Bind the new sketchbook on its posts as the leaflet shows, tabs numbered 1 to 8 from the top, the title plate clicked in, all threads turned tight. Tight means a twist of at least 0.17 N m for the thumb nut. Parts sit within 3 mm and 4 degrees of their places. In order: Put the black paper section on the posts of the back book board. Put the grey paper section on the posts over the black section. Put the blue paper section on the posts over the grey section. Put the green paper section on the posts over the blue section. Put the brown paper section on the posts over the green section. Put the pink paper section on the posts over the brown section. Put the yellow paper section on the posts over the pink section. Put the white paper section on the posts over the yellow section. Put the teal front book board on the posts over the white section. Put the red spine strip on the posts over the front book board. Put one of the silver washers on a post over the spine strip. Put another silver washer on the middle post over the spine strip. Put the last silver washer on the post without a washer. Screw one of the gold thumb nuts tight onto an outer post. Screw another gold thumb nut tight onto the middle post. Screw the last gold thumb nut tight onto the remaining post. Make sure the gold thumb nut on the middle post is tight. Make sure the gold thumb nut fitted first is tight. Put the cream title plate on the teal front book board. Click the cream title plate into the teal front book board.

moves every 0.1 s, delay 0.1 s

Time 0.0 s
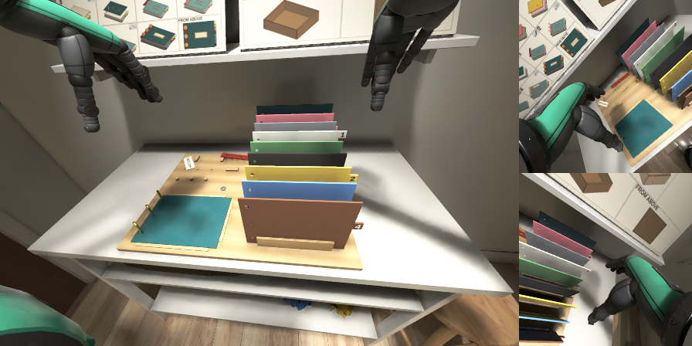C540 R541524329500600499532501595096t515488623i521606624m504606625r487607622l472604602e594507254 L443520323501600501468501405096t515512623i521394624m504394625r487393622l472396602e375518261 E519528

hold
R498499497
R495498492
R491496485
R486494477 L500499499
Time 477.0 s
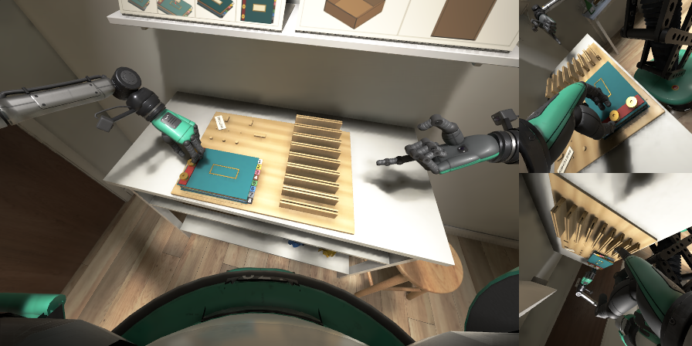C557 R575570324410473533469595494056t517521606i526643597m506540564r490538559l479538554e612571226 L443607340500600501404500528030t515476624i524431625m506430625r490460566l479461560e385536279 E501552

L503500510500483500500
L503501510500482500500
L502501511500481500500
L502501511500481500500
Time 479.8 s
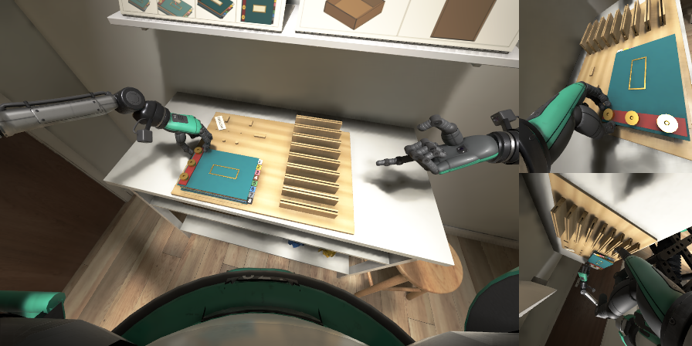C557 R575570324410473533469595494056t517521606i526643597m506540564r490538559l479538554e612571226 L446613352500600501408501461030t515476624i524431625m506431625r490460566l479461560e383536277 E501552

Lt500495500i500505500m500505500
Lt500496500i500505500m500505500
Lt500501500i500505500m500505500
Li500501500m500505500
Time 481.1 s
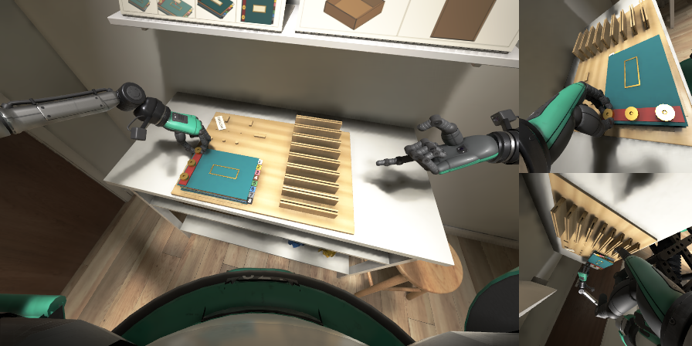C557 R575570324410473533469595493056t517521606i526643597m506540564r490538559l479538554e612571226 L445613351500600501402500480014t516468624i525439625m505440625r490460560l479460555e386538279 E501552

L500499500500519500500t502471488i496516494m501513494r500499497l500499498
L500499500500521500500t502470487i496517493m501514493l500499498e512502513
Li497518493
L500499499500503500500t500466485i497520492m499515492r499499499l500499499
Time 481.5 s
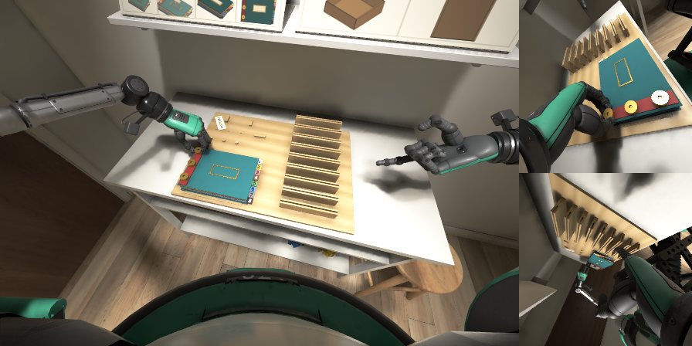C557 R575570324410473533469595494056t517521606i526643597m506540564r490538559l479538554e612571226 L445613352501600501400501501014t518468624i524438626m506440625r491459557l479459552e389539283 E501552

Lt499464482i496522491m499516491l500499499
Lr499499499
Lt499465483r500498499
hold
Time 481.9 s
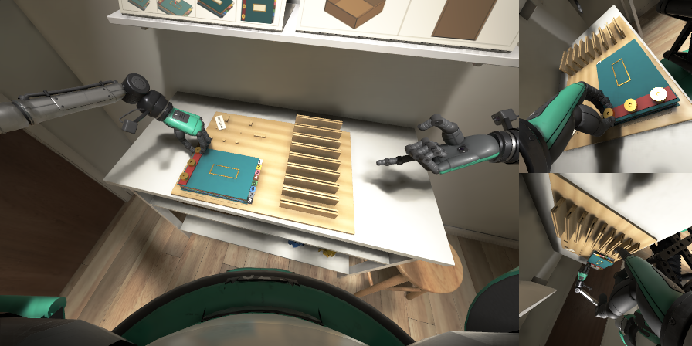C557 R575570324410473533469595493056t517521606i526643597m506540564r490538559l479538554e612571225 L445612352501600501400501503013t519467624i525438626m505440625r490458556l478458551e389539283 E501552

hold
hold
L500499499500510500500t498465483
L500499499500519500500
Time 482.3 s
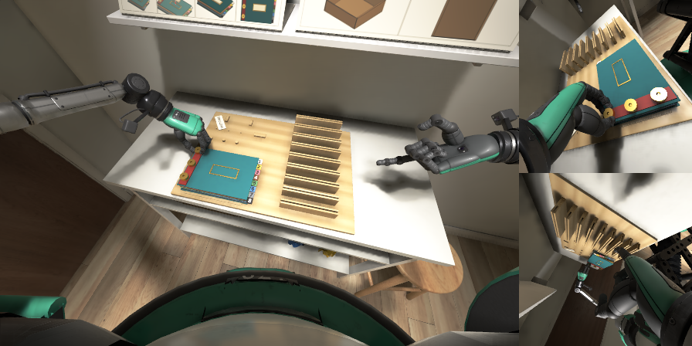C557 R575570324410473533469595494056t517521606i526643597m506540564r490538559l479538554e612571226 L445612352501600501400501508013t519467624i525438626m505440625r490457556l478458551e390539284 E501552

L500499499499523500500
L500499499499522500500t494465483m500515492
L500499498500514500500
L500498498500506500500
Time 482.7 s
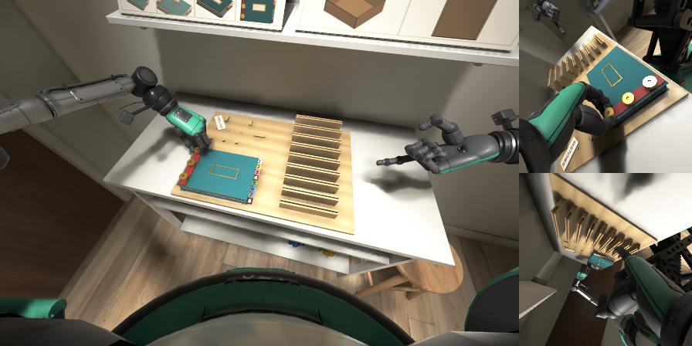C557 R575570323410473533469595493056t517521606i526643597m506540564r490538559l479538554e612571225 L446613352501600501406501534012t524467624i524437626m505443624r490457556l478458551e396541289 E501552

Lt489466483
hold
Lt487466483i496524490
hold
Lt486466483i494523491m500513493
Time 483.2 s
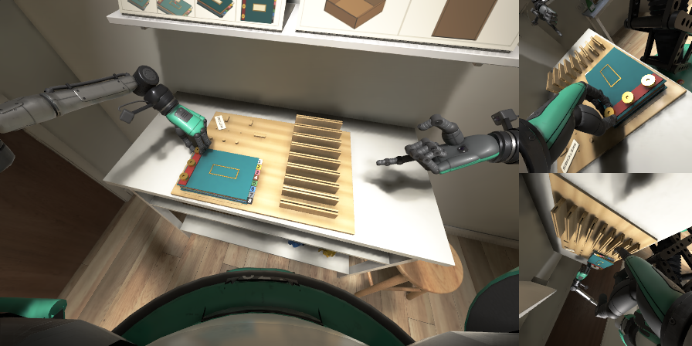C557 R575570323410473533469595493056t517521606i526643597m506540564r490538559l479538554e612571225 L446613352501600501406501535011t524467624i528438626m505443624r490457556l478458551e397541289 E501552

Li492521491
hold
Li495523490m501514492
hold
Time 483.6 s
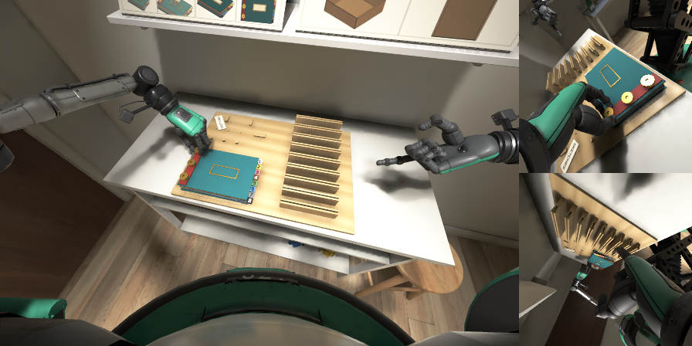C557 R575570324410473533469595493056t517521606i526643597m506540564r490538559l479538554e612571225 L446613352501600501406501535011t523466624i527438626m505442625r490457556l478458551e397541289 E501552

L500499498500503500500
L500499498500508500500
L500498499500514500500e512498509
L500498499500518500500m500513493
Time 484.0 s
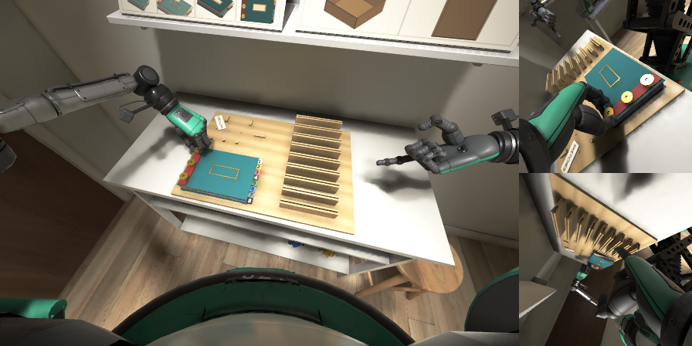C557 R575570324410473533469595493056t517521606i526643597m506540564r490538559l479538554e612571225 L446613352501600501409501540012t523467624i525437626m505443625r490457556l478458551e399541291 E501552

L500498499500518500500
L500499499500512500500
Li496526489m501512493
hold
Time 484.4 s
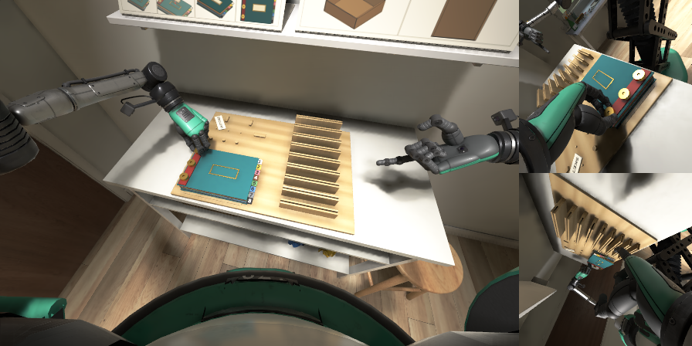C557 R575570324410473533469595493056t517521606i526643597m506540564r490538559l479538554e612571225 L446613352502600500417501556011t526466623i525436626m505444624r490457556l478458551e403541294 E501552

Li493524490m501511493
L500498498t490474489i490513495m500510495
Lt494492498i496504499m500504499
Lt500502500i501501499m501500500
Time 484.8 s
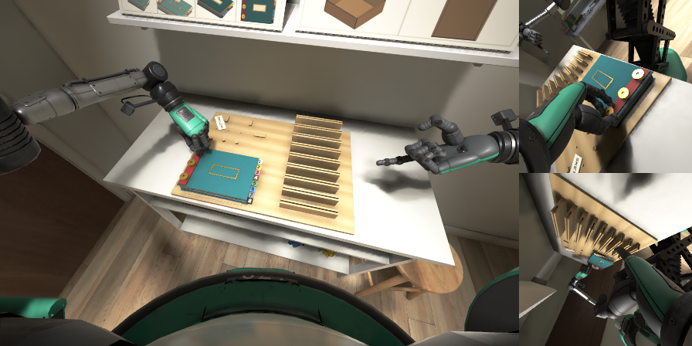C557 R575570324410473533469595493056t517521606i526643597m506540564r490538559l479538554e612571225 L446613352502600501418501557008t526464623i529438626m504443625r490457556l478458551e403541294 E501552

Lt500503500i502501499m501499499
Lt499503500i501500499m501498499
Lt498502500i501499500m500497500
Lt495505500i499494500m501493500r500501502l500501501
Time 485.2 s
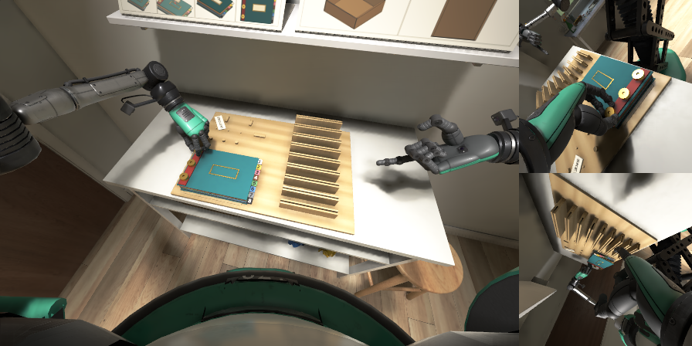C557 R575570324410473533469595493056t517521606i526643597m506540564r490538559l479538554e612571225 L446612352502600500418501558014t528468623i531438625m504441624r490457556l478458551e403541294 E501552

Lt491508500i497493500m501490500r500504504l501503503
Lt490507501i495495500m502491500r500501505l500501504
Lt493503501i496499500m501496501r500501503l500501503
Li496500501m501500501r500499504l500499504
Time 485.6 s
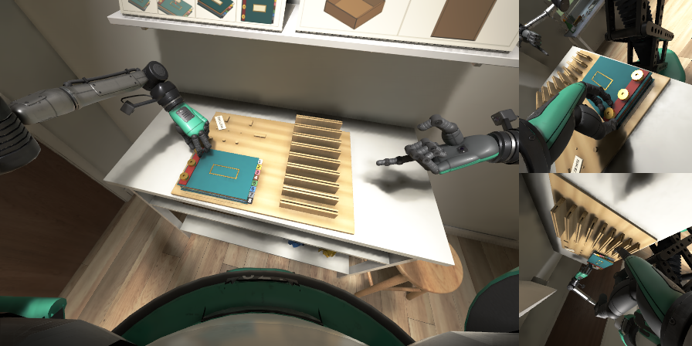C557 R575570324410473533469595494056t517521606i526643597m506540564r490538559l479538554e612571226 L446612352502600500418501558030t518476624i528431625m506431625r490459560l478460554e403541294 E501552

Lt499499500i497500500l501501504
Lt499499500i498500500m500501500r500499503l501501504
Lr500500502
hold
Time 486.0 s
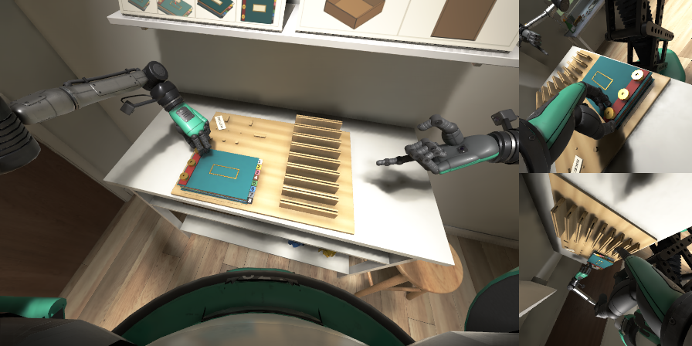C557 R575570324410473533469595494056t517521606i526643597m506540564r490538559l479538554e612571226 L446612352501600501418501558028t515475624i524431625m506431625r490459565l479461559e403541294 E501552

Lr500501501
Lr500501501
hold
hold
Lt500505500i500495500m500495500
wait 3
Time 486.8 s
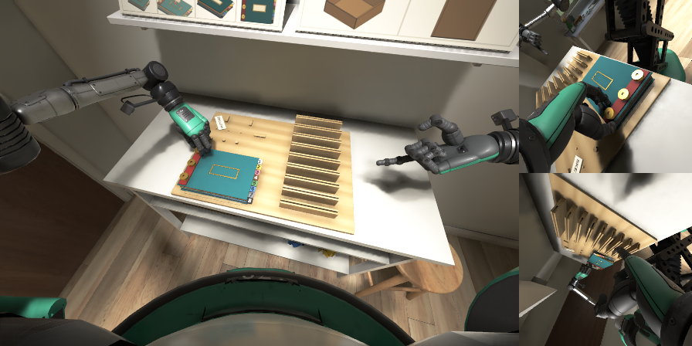C557 R575570324410473533469595494056t517521606i526643597m506540564r490538559l479538554e612571226 L446612352501600501418501558037t515479624i524427625m506427625r490460566l479461560e403541294 E501552

L500496500
L500490500
L500486500
L500485500
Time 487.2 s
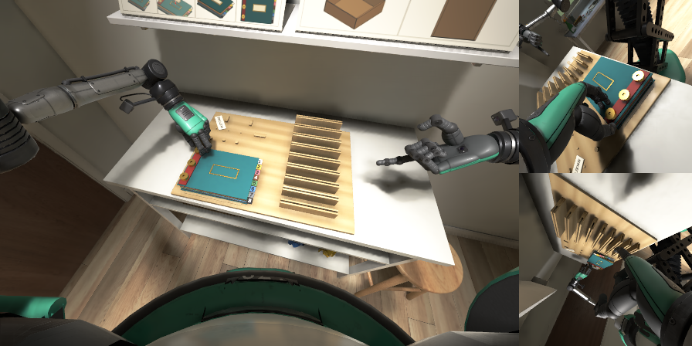C557 R575570324410473533469595494056t517521606i526643597m506540564r490538559l479538554e612571226 L446610352501600501418501558038t515480624i524427625m506427625r490460566l479461560e402540294 E501552

L500487500
hold
hold
hold
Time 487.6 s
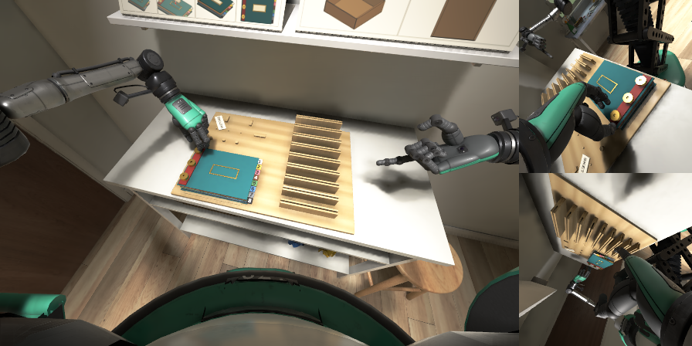C557 R575570324410473533469595494056t517521606i526643597m506540564r490538559l479538554e612571226 L446606352502600501418501558038t515480624i524427625m506427625r490460566l479461560e402539294 E501552

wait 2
R500499500 L500499500
R500498500e501505501 L500498500e497500500
Re502509501 Le494503500
Re503513502 Le492508500
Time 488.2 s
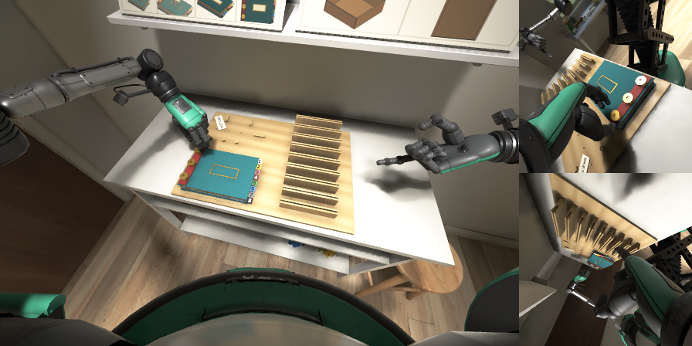C557 R575568323410473533469595493056t517521606i526643597m506540564r490538559l479538554e612572226 L446604352502600501418501558038t515480624i524427625m506427625r490460566l479461560e401538294 E501552

Re503513502 Le492510500
Re503515503 Le492512500
R500498499e503516503 Le492513500
R500499499e503516504 L500499499e492513500
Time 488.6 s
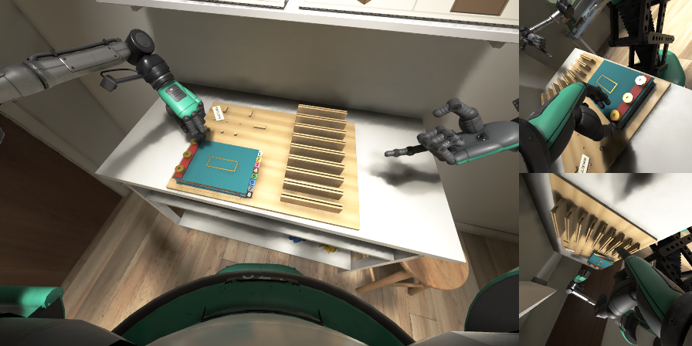C559 R575561321410473533469595493056t517521606i526643597m506540564r490538559l479538554e613569224 L446597349502600501418501558038t515480624i524427625m506427625r490460566l479461560e398534291 E501552

Re503515504 L500499500e493512501
R500500500e502513504 L500500500e495510501
Re501510503 Le496508501
L500499500
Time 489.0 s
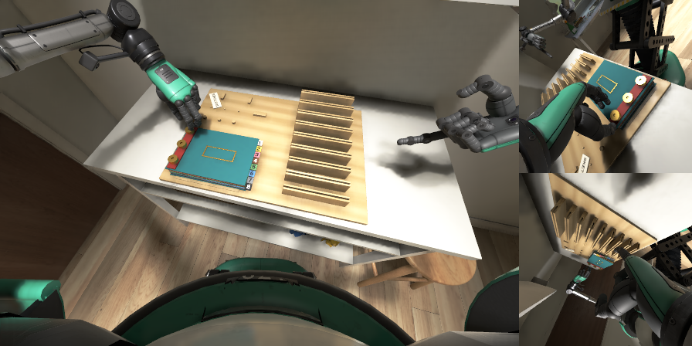C561 R575552317410473533469595493056t517521606i526643597m506540564r490538559l479538554e615566222 L446588346502600501418501558038t515480624i524426625m506427625r490460566l479461560e395530288 E501552

hold
hold
hold
hold
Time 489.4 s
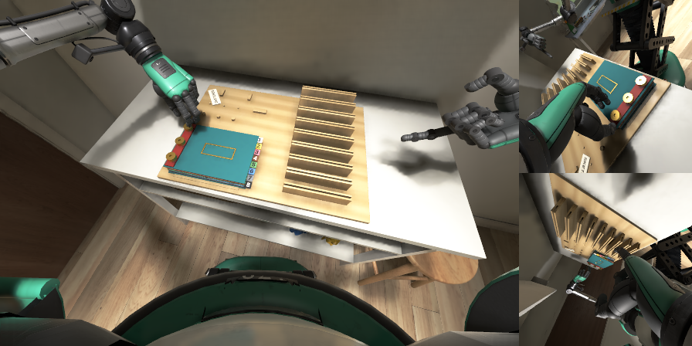C561 R575551317410473533469595494056t517521606i526643597m506540564r490538559l479538554e615566222 L446586346502600501418501558038t515480624i524426625m506427625r490460566l479461560e395530288 E501552

hold
hold
Lt500504501i499495501m500504498
Lt500513502i497485502m499517487
Lt500524500i495475500m499529467
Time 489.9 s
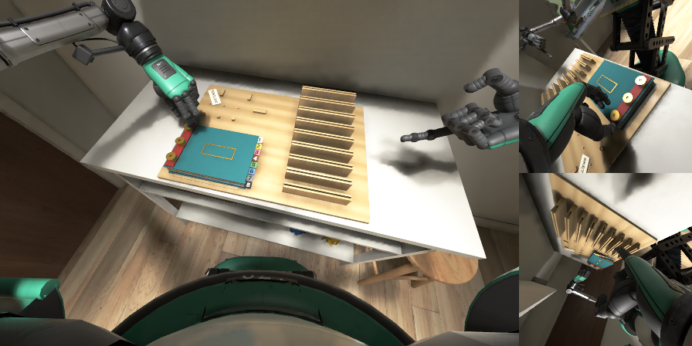C561 R575551317410473533469595494056t517521606i526643597m506540564r490538559l479538554e615566222 L446587345502600500418501558041t515482625i524423626m506430624r490460566l479461560e395530288 E501552

Lt500526498i494475497m500523459
Lt500519497i494484496m501510466
Li496493498m501502485
Lm500501494
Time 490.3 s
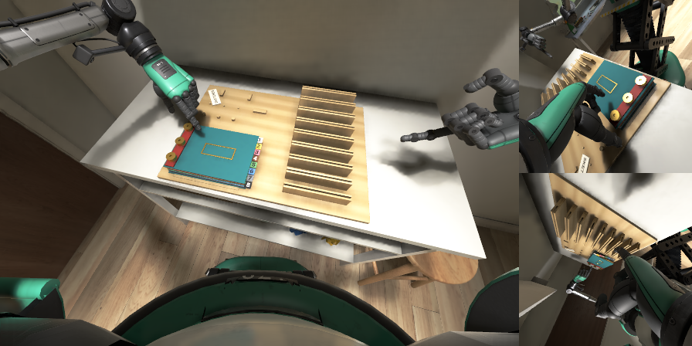C561 R575551317410473533469595493056t517521606i526643597m506540564r490538559l479538554e615566222 L446587345502600500418501558069t515510624i516395624m506456578r490460566l479461560e395530288 E501552

Lm500500497
hold
Lt500493501i500503501
L500499502500498500500t500488501i500508501
L502499505500496500500t500486500i500511502
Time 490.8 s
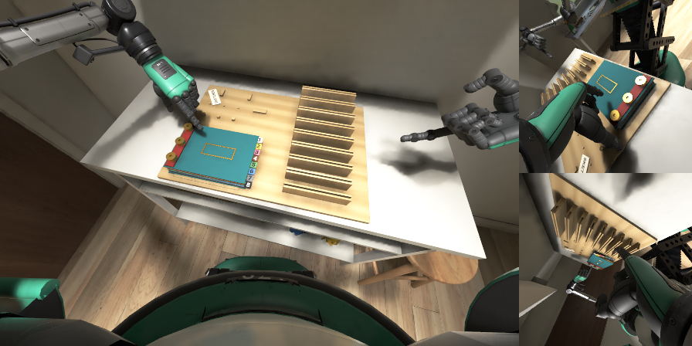C561 R575551317410473533469595493056t517521606i526643597m506540564r490538559l479538554e615566222 L446587346502600500418501557066t515508624i515396624m506456574r490460566l479461560e395530288 E501552

L504502512500492500500t500488495i500513499
L506507519500487500500t500488489i500513492
L508510525500484500500t501489484i500512487
L509511527500482500500t501491487i501510484
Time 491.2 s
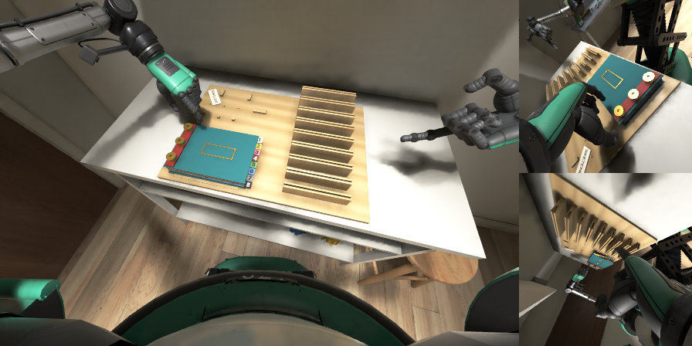C561 R575551317410473533469595494056t517521606i526643597m506540564r490538559l479538554e615566222 L448588352502600500411501545039t515490617i515415620m506456574r490460566l479461560e398531290 E501552

L508511528500482500500i501508490
L508511528500482500500t500497497i500503495
L508511528500481501500t500497499i500500499
L508511528501481501500t500493499i500503499m500500499r500500499l500500499
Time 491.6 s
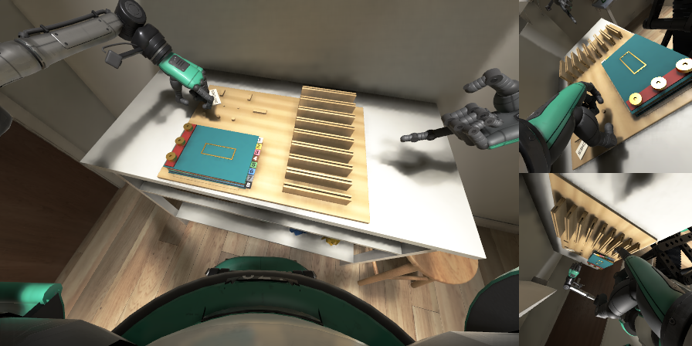C561 R575551317410473533469595493056t517521606i526643597m506540564r490538559l479538554e615566222 L451593363502600499402502520027t516482606i516424607m506456574r490460566l479461560e405534294 E501552

L508510529501481501500t500499500i500502500m501500500r500500501l500499500
L508510529501482500500t500496500i501506499m500500499r500500499l500500499e517503509
L508511528501482500500t500502501i500500501m500500501r500500501l500500501
L507510528501482501500
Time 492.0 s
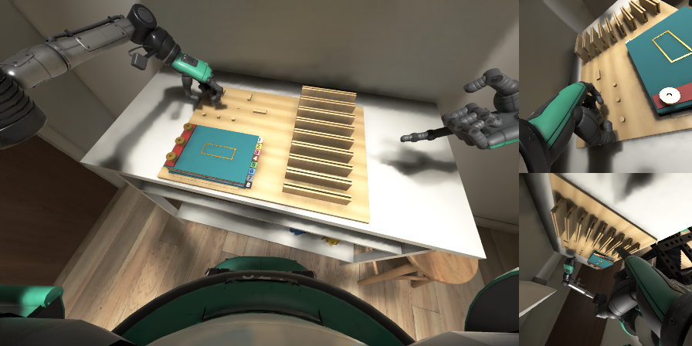C561 R575551317410473533469595493056t517521606i526643597m506540564r490538559l479538554e615566222 L454597375501600500400501493021t516478606i517428607m506456574r490460565l479461559e413536298 E501552

L507508527501483501500t500503500
L507509523501485501500i500499500
L505510515501489500500
L502509508501493500500
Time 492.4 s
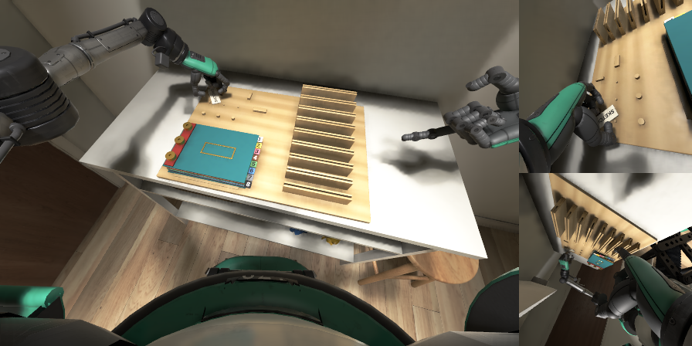C561 R575550317410473533469595493056t517521606i526643597m506540564r490538559l479538554e615566222 L457601385500600500404500472024t516480606i516426608m506456575r490460566l478461560e420538301 E501552

L500506503
hold
hold
hold
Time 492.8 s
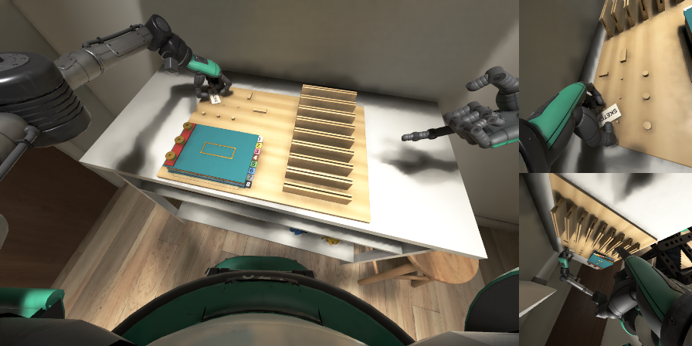C561 R575550317410473533469595493056t517521606i526643597m506540564r490538559l479538554e615566222 L457603387500600501406501466025t516481606i517426608m506456575r490460566l478461560e422539301 E501552

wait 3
L499502499500499501500
L499504499
L499506500
L500507500
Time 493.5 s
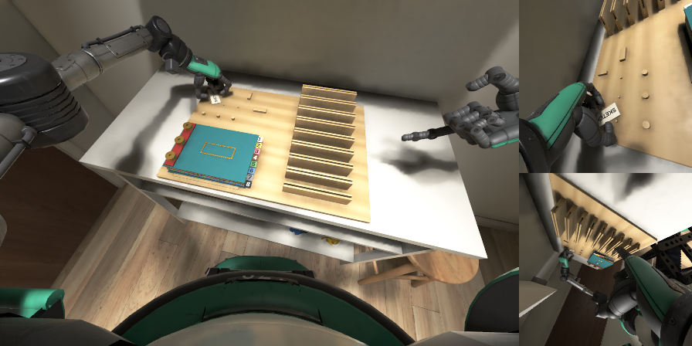C561 R575550317410473533469595493056t517521606i526643597m506540564r490538559l479538554e615566222 L457605387499600501406500465025t516481606i517426608m506456575r490460566l478461560e422540301 E501552

L500507500
L500505500
L500503500
hold
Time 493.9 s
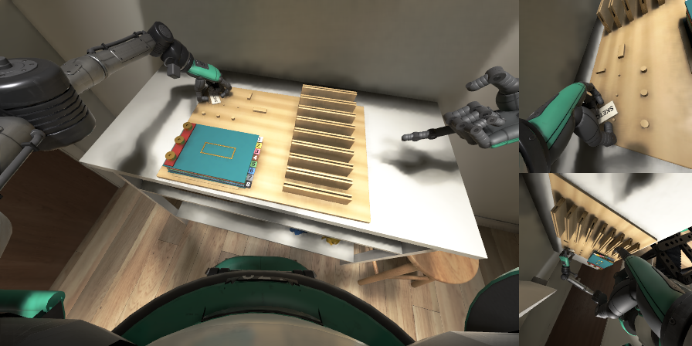C561 R575550317410473533469595493056t517521606i526643597m506540564r490538559l479538554e615566222 L457607387500600501406500465025t516481606i517426608m506456575r490460566l478461560e423541301 E501552

hold
L500502500
hold
hold
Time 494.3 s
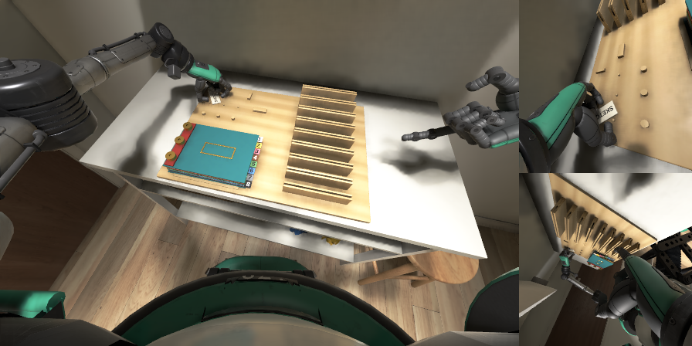C561 R575550317410473533469595494056t517521606i526643597m506540564r490538559l479538554e615566222 L457607387500600501406500465024t516481606i517426607m506456575r490460566l478461560e423541301 E501552

Lt500498500i500502501
Lt500496500i500504501
Li500504501
L499502499t501497500i501505500
Lt501497500i501505500
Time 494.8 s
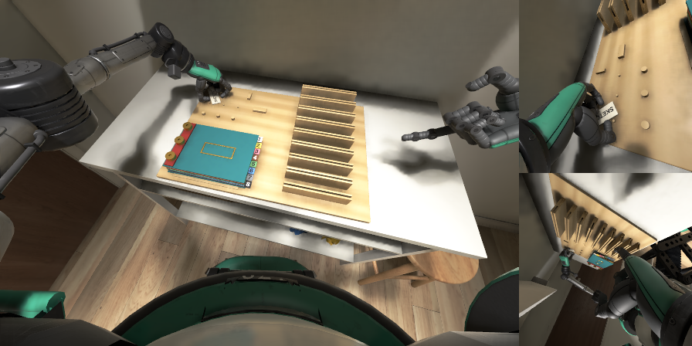C561 R575550317410473533469595493056t517521606i526643597m506540564r490538559l479538554e615566222 L457607387500600501406500465019t516477606i517429607m506456575r490460566l478461560e423541301 E501552

Li501505500
Lt500497500i500505500
hold
Lt500501500i500501500m500500499
Lt500499499i500503499m500500498r500500498l501500498
L498501500t500498499m500500497r500500497l501500497
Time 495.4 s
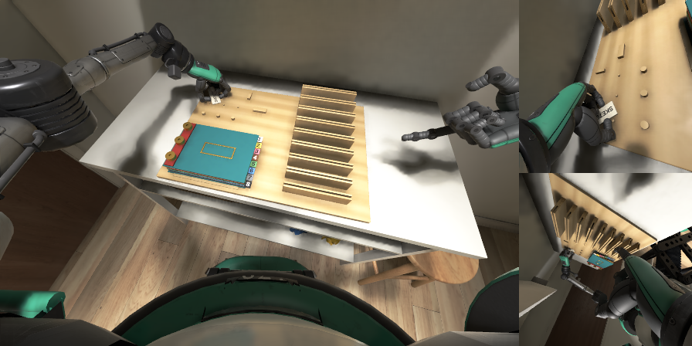C561 R575550317410473533469595494056t517521606i526643597m506540564r490538559l479538554e615566222 L457607387500600501406500465015t517475606i517433607m506456574r490460566l478461560e423541301 E501552

L498495500t500496499i500504499m500500497
L499488499501501500500m500500497r500500497l500500497
L501484494501507500500t501496499i501505499m500500497r500500497
L501484489500513500500t500495498i501506498m500500497r500500497l500500498
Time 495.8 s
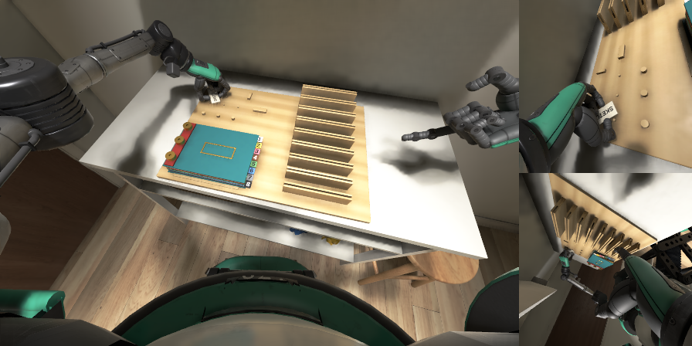C561 R575550317410473533469595493056t517521606i526643597m506540564r490538559l479538554e615566222 L457604386500600501406500467014t517474606i517433607m506456570r490460562l479461556e420539300 E501552

L502485485499517500500m500500497r500500497l501499498
L502487483499518500500e499492501
L502488483499519500500t500494498i501507498m500500497r500499497l500499498e500492501
L502488483500520500500e501494501
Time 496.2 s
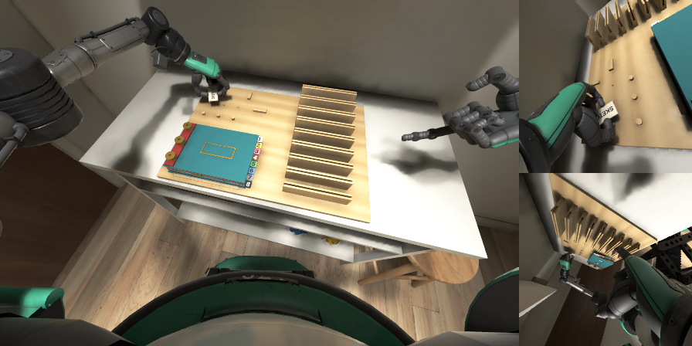C561 R575550317410473533469595493056t517521606i526643597m506540564r490538559l479538554e615566222 L458599380499600501400500491014t517474607i517433608m506456567r491460559l479460554e419536301 E501552

L503489482499520500500m500500497l500499498e502496501
L502489482499519500500m500499498r499499498e502495501
L502492481499519500500e501496501
L502493481500519499500e498496501
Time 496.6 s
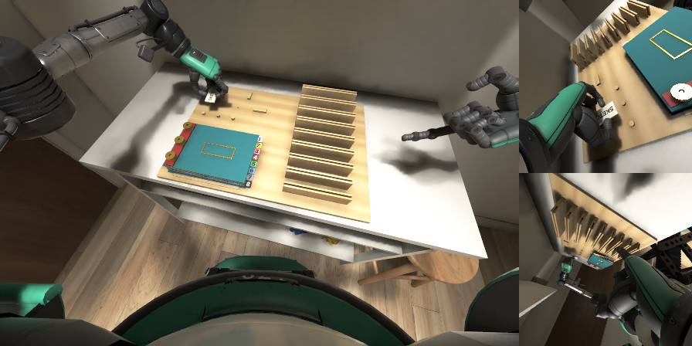C561 R575550317410473533469595494056t517521606i526643597m506540564r490538559l479538554e615566222 L459594373500600501402499520014t517474607i517434608m506456564r490458557l479459552e419534301 E501552

L503497480499520500500
L502499480499520500500m500499499r500498499l500499499
L503499480499519500500
L502500479500519500500
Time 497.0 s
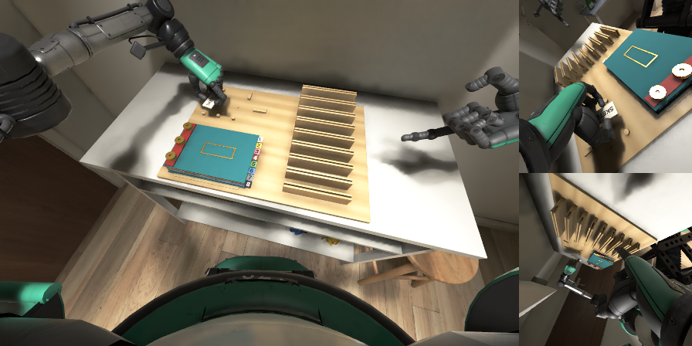C561 R575550317410473533469595493056t517521606i526643597m506540564r490538559l479538554e615566222 L460593364500600501412500547015t517474607i517434608m506455563r490457556l478458551e418534300 E501552

L502500479500519500500
L502499479499519500500
L503499479499519500500
L503500479500519500500e496496500
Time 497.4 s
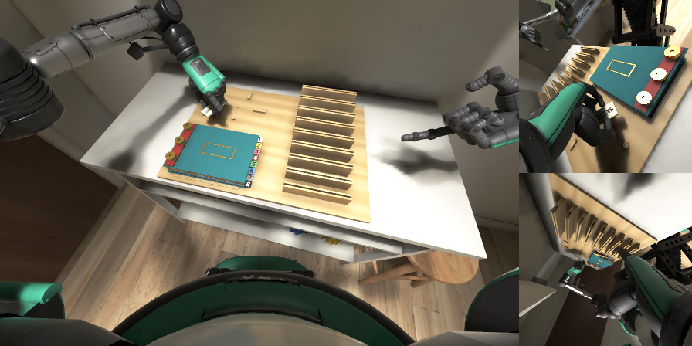C561 R575550317410473533469595493056t517521606i526643597m506540564r490538559l479538554e615566222 L461593356501600501428500570015t517474607i517434608m506454562r490457555l478458550e416534300 E501552

L502500479500519500500
L502499480500519500500
L502499480499520500500
L502499479499520501500
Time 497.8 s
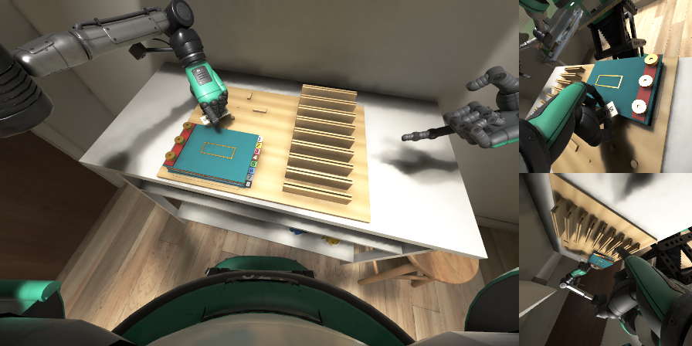C561 R575550317410473533469595493056t517521606i526643597m506540564r490538559l479538554e615566222 L462593347501600501451499587015t517474607i517434608m506454562r490457555l478458550e414532299 E501552

L502499479500519501500
L502499479500519500500e497495499
L502498480499519500500e498494499
L502498480499519500500
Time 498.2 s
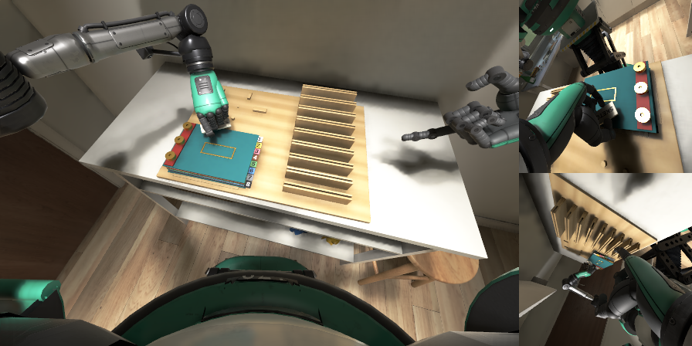C561 R575550317410473533469595494056t517521606i526643597m506540564r490538559l479538554e615566222 L463593338500600501478499597015t517474607i517434608m506454562r490457555l478458550e413531299 E501552

L503499480500519500500
L502498480500519500500
L502499481499518500500
L502500483499516500500
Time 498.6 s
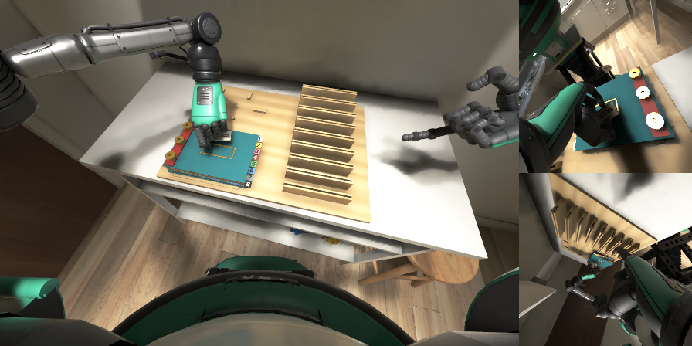C561 R575550317410473533469595493056t517521606i526643597m506540564r490538559l479538554e615566222 L464592331501600501502499600015t517474607i517434608m506454562r490457555l478458550e412530298 E501552

L501503490500512500500
L500506496500507500500
hold
L500502500500501501500
